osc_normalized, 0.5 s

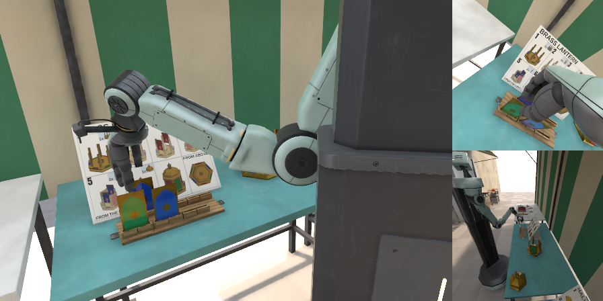R 83 576 944, 0 0 -100, 72 70 0, 20, tips 19 37 149, 31 76 150, 8 76 150, -13 48 80. Base. Camera -468 139 1240, 90 28 -33, 28 -96 -6

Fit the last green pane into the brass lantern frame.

[0.027, 0.007, -0.228, 0.000, 0.000, 0.000, 0.80, 0.002, 0.024, -0.004, 0.000, -0.020, -0.002, 0.000, -0.013, -0.002, 0.000, 0.000, -0.006, 0.000, 0.000, 0.000]
